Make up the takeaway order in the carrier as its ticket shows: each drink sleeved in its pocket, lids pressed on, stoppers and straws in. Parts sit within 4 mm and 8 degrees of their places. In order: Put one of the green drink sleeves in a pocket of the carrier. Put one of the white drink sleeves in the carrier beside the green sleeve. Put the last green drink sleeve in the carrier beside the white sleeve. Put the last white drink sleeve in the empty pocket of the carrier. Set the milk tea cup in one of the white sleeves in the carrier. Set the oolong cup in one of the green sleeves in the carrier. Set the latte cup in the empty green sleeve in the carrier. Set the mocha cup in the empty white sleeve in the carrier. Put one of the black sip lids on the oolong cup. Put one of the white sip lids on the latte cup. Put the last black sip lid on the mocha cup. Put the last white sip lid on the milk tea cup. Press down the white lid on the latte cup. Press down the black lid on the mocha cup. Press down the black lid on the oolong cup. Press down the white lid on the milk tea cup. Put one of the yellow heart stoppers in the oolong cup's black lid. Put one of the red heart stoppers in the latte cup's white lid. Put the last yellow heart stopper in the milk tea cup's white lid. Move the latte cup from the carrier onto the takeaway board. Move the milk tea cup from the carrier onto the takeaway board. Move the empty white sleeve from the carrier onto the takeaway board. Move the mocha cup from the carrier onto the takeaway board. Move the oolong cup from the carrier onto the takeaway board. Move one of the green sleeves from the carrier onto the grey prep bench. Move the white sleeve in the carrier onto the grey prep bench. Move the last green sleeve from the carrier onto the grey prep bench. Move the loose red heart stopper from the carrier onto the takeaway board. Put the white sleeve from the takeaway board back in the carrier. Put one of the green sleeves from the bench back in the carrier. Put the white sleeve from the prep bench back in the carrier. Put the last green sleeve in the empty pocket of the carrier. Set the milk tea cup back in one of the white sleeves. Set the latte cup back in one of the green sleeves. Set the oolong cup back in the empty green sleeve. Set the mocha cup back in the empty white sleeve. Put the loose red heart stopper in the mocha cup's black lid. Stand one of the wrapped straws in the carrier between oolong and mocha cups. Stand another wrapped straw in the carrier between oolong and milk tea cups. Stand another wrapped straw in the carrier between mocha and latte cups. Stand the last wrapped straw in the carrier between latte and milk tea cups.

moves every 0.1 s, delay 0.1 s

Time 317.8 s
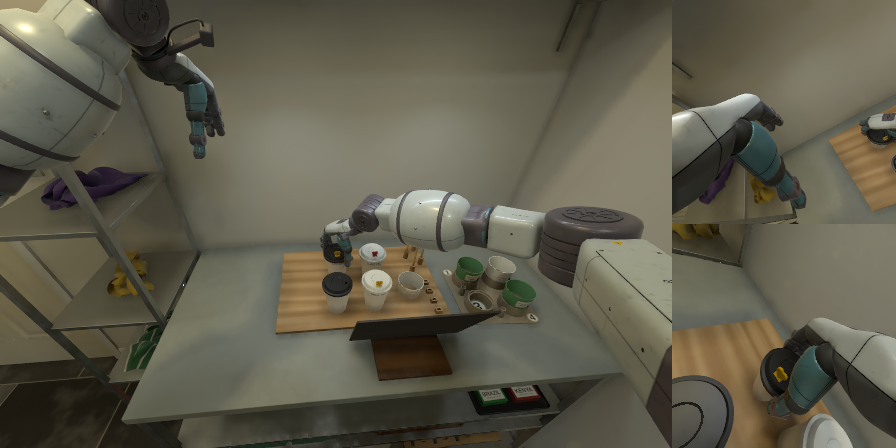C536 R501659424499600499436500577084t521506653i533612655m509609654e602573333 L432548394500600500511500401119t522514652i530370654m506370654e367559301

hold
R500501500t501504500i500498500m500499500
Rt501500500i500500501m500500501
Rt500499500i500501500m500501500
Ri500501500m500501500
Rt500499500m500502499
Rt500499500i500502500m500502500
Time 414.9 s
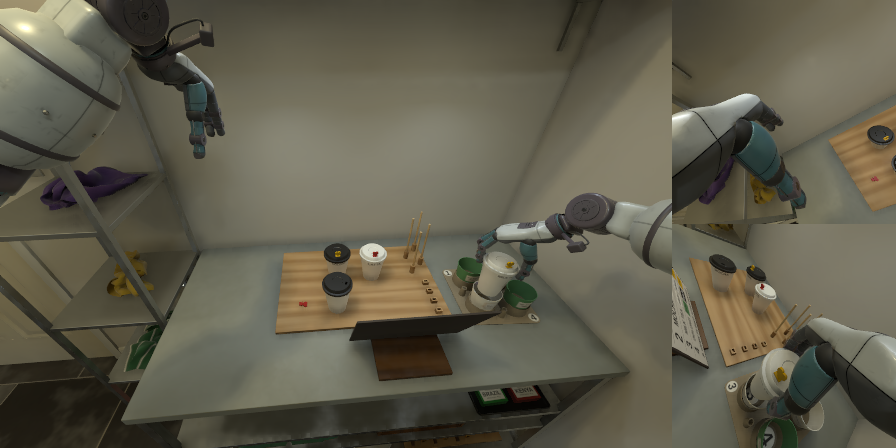C536 R619638390501600500431500572083t522505653i534610654m509607655e666552268 L432548394500600500511500401119t522514652i530370654m506370654e367559301

hold
hold
hold
R499510499501499499500e499498503
R498522499501499497500
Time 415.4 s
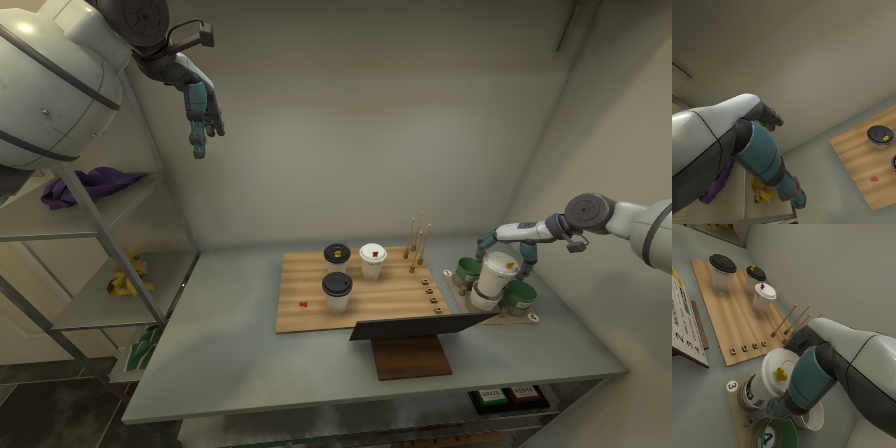C536 R619638390501600500431500572083t522505653i534610654m509607655e666552268 L432548394500600500511500401119t522514652i530370654m506370654e367559301

R499530499501500498500
R500533499
R500532499
R500527500
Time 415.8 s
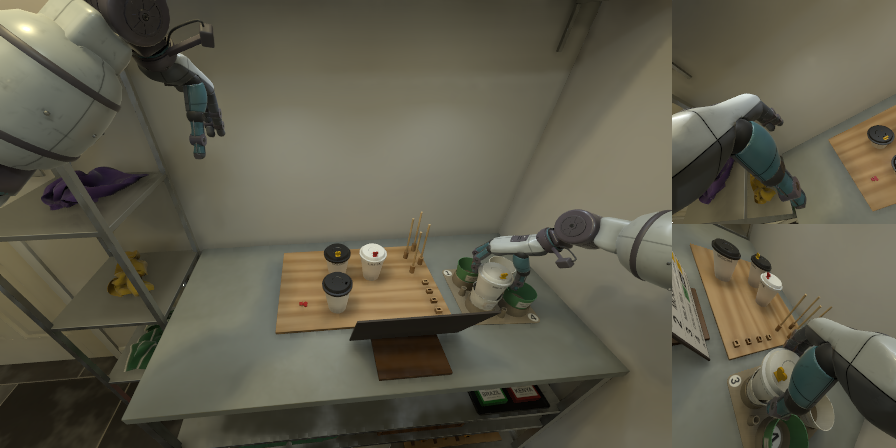C536 R619650390503600501430501572083t522505653i534610654m509607655e665554271 L432548394500600500511500401119t522514652i530370654m506370654e367559301

R501520500
R500514500
R499506500
hold
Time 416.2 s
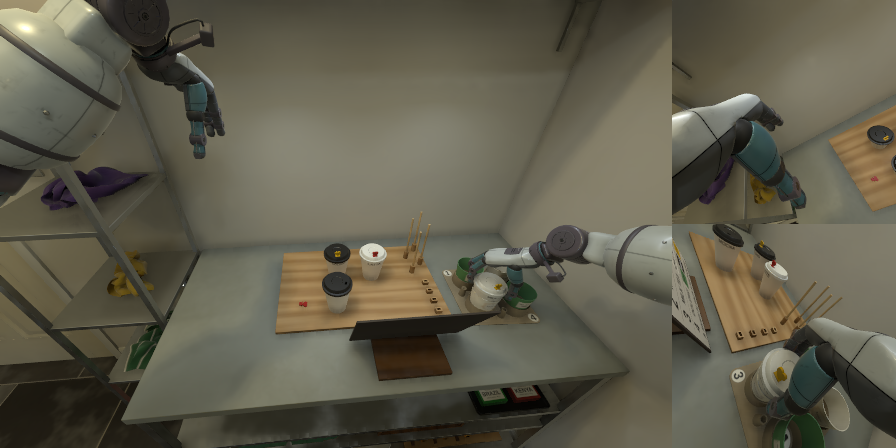C536 R619660390503600502430501572083t522505653i534610654m509607655e663557273 L432548394500600500511500401119t522514652i530370654m506370654e367559301

hold
hold
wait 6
R500500500
hold
